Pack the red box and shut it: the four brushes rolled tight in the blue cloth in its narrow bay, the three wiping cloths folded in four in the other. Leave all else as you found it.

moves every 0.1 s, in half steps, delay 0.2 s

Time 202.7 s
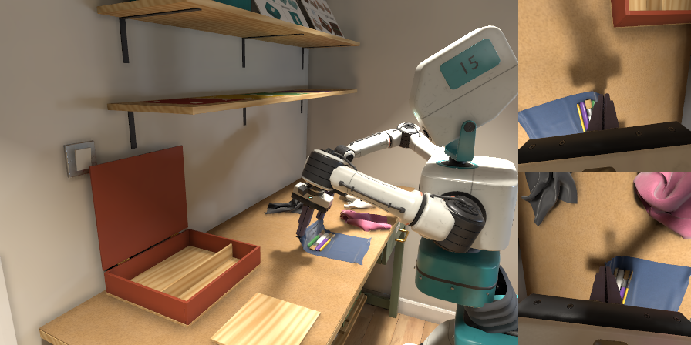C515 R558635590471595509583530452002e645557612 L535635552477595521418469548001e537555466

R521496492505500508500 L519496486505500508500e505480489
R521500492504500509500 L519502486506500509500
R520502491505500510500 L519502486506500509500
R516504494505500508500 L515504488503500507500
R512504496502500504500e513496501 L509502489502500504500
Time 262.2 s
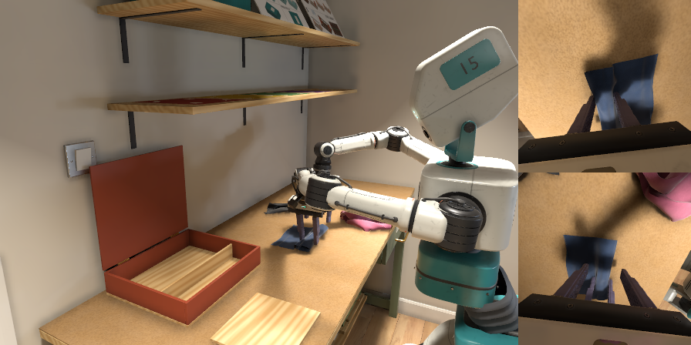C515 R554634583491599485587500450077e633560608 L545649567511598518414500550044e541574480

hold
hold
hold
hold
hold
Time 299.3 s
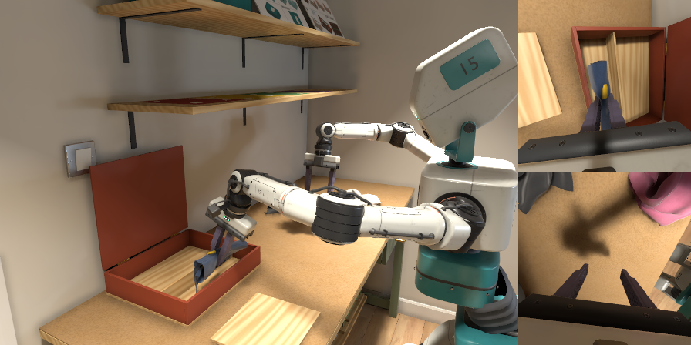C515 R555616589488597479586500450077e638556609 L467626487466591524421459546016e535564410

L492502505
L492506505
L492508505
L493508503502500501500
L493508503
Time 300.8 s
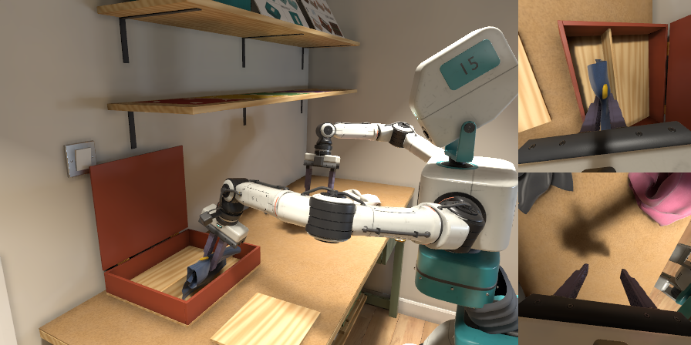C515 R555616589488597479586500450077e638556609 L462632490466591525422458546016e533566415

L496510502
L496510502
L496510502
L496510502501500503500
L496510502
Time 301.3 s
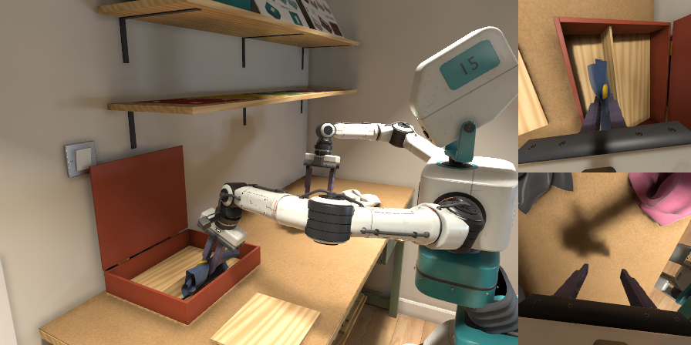C515 R555616589488597479586500450077e638556609 L461635490466591525422458546016e532567416

L497510501
L497510501
L497510501
L496510502
L496510502
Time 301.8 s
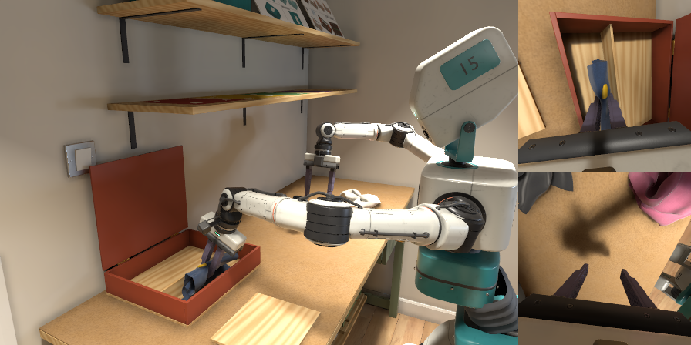C515 R555616589488597479586500450077e638556609 L460637491465590525422457545016e532569416

L497510501
L499510502
L498510503
L496512502502500501500
L496512502
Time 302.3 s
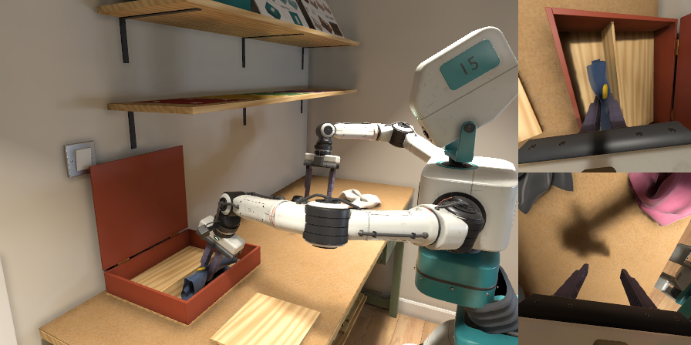C515 R555616589488597479586500450077e638556609 L459640491465590525422457545016e531570417

L497510501
L499508502
L498510503
L497508501
hold
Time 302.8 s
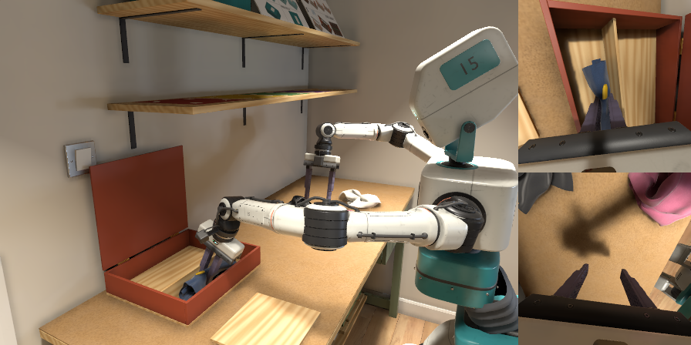C515 R555616589488597479586500450077e638556609 L458643492464590526422456545016e531572418

hold
hold
hold
hold
hold
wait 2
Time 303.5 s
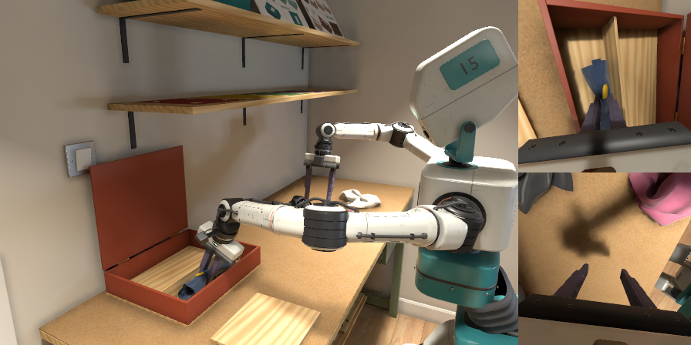C515 R555616589488597479586500450077e638556609 L458644492464590526422456545016e531572418

hold
hold
hold
hold
hold
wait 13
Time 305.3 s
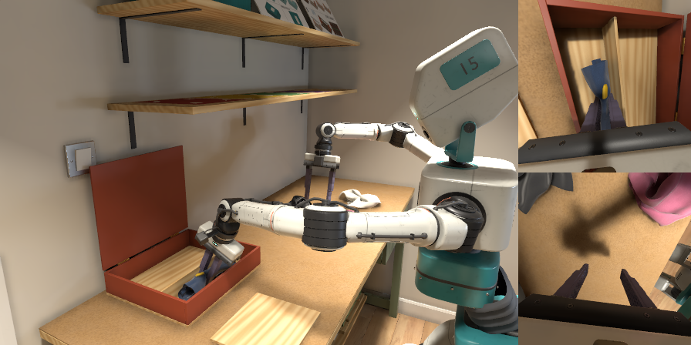C515 R555616589488597479586500450077e638556609 L458644492464590526422456545016e531572418

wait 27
L500500500500500500510
L500500500500500500506
hold
hold
hold
hold
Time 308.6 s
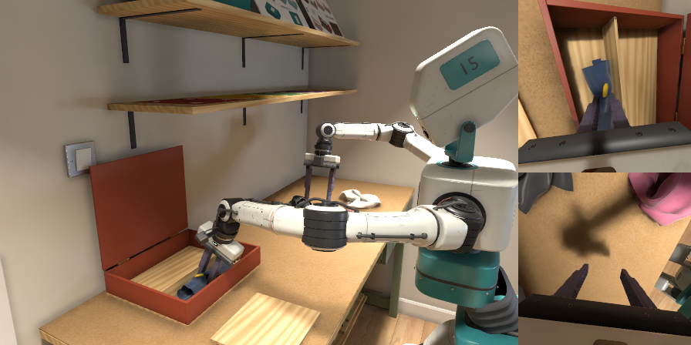C515 R555616589488597479586500450077e638556609 L458644492464590526422456545022e531572418

hold
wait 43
L500500500500500500506
hold
hold
hold
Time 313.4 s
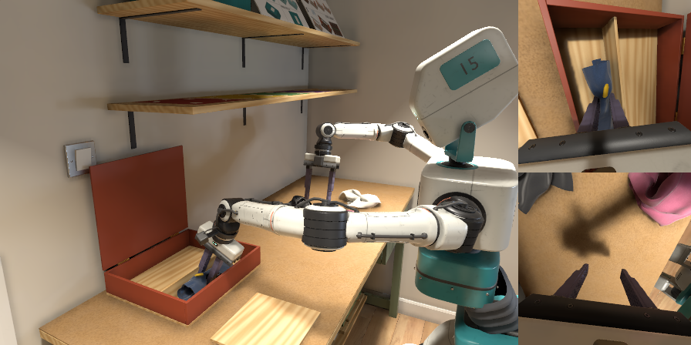C515 R555616589488597479586500450077e638556609 L458644492464590526422456545022e531572418

L500500500500500500504
hold
hold
hold
hold
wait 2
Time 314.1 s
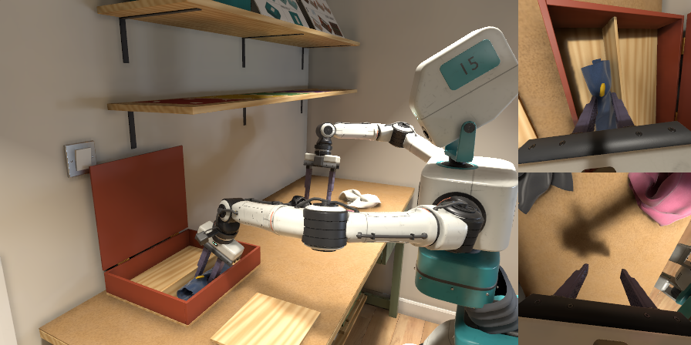C515 R555616589488597479586500450077e638556609 L458644492464590526422456545032e531572418

L503494499
L507488497
L509478496499498502500
L511474493e505482489
L514472492497500498500e505482492
L515472491496500495500e505482496
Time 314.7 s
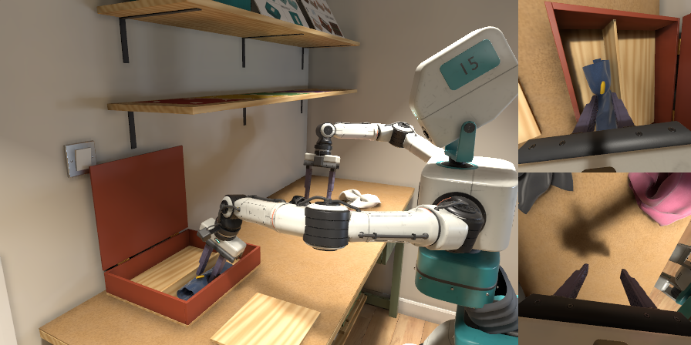C515 R555616589488597479586500450077e638556609 L460641491463590525422456545032e531571417

L515472491497500493500
L517472492497500493500
L517474492497500493500
L517474492495500492500
L516474489495500492500
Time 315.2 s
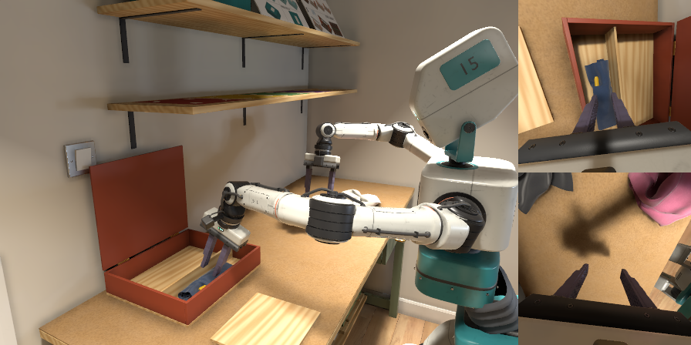C515 R555616589488597479586500450077e638556609 L464633489467592523420460546032e533566415

L515472491497500493500
L512470496498500496500
L509470501498500496500
L507470504
L507470504499500497500
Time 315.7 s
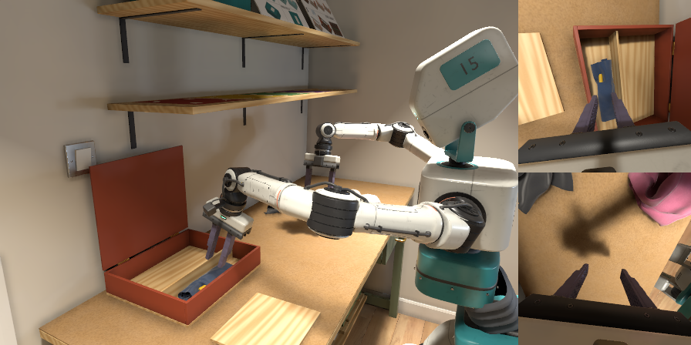C515 R555616589488597479586500450077e638556609 L468626487472594520419466547032e533563414

L507468504
L507468504498500499500
L506476502497500498500e501484510
L503484502e502484508
L502492501
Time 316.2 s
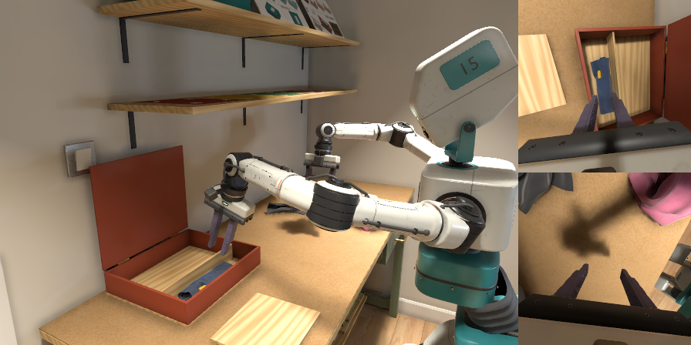C515 R555616589488597479587500450077e638556609 L470617488474595518418468547032e534559417

hold
hold
L498508503499500497504
L496518507497500493513
L491530511496500491500
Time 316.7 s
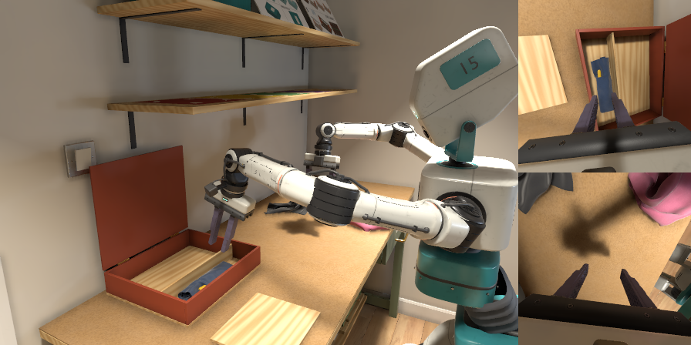C515 R555616589488597479587500450077e638556609 L470616488475595518418469547032e534558417

L488538516495502490522
L488542516493502489500
L488542516493500489504
L489540514494500491500
L491542511495500492500
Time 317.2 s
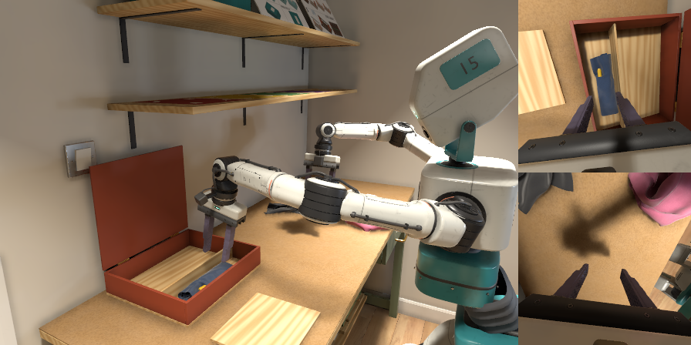C515 R555616589488597479586500450077e638556609 L467625492485598514415480549058e531562427

L491544506495500492500
L493544503497500493500
L496536502498500496500
L496524502498500499500
L496512502498500499500
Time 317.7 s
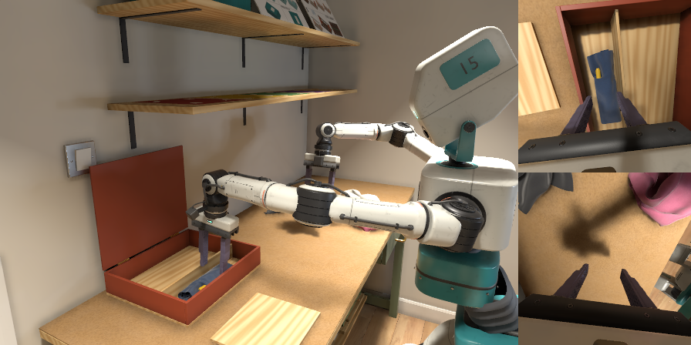C515 R555616589488597479586500450077e638556609 L465637493492599509414489550058e529568439

hold
hold
hold
hold
L500504500
L500506500
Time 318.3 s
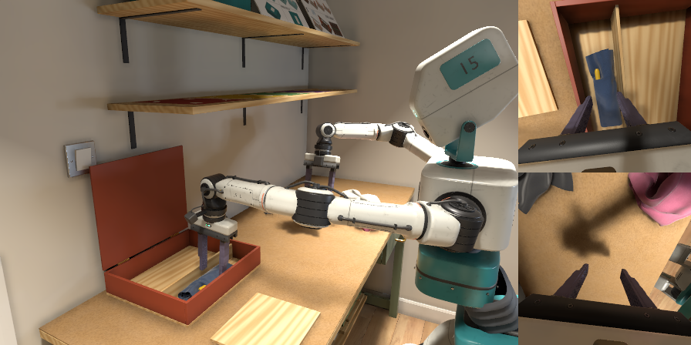C515 R555616589488597479586500450077e638556609 L465639494493599508414490550058e528570442

L500510500
L500510500
L500510500
L500510500
L500512500
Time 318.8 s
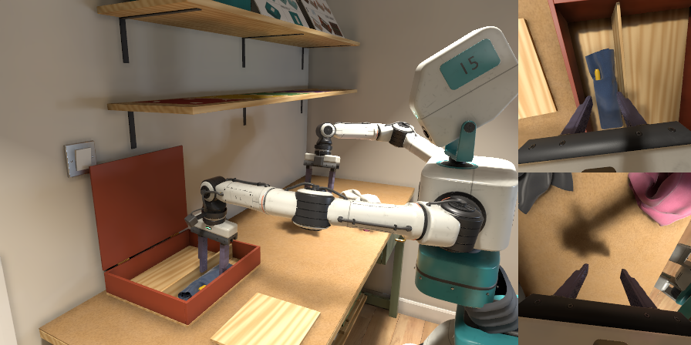C515 R555616589488597479586500450077e638556609 L465641494493599508414490550058e528571442

L500510500e502494501
L500510500e502494501
L499508502e500504500
L500512500500498500500
L498512499
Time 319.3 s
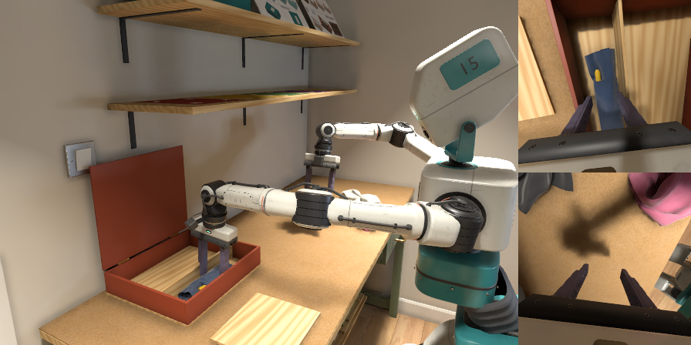C515 R555616589488597479586500450077e638556609 L465644494493599508414490550058e528571442

L500512500
L500512500
L501510498
L500504500
hold
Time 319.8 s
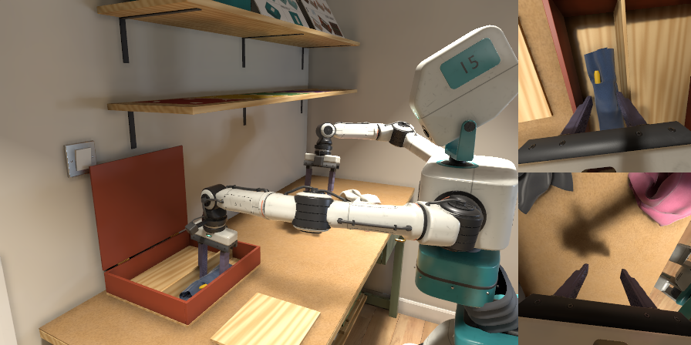C515 R555616589488597479586500450077e638556609 L464647494493599508414490549058e528573442

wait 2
L502502501498500499497
L503504499498500496496
L503504499496502495500
L503504499496502495500
L503504499497500493497
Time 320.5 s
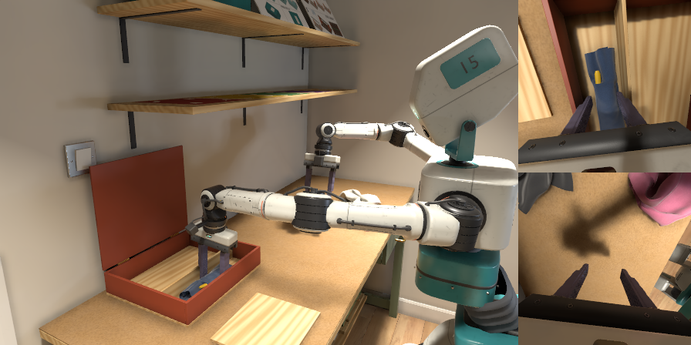C515 R555616589488597479586500450077e638556609 L465647494494600507414491550058e528574443

L503506499
L501506498498500496497
L501502498498500499500
L500500500500500500497
hold
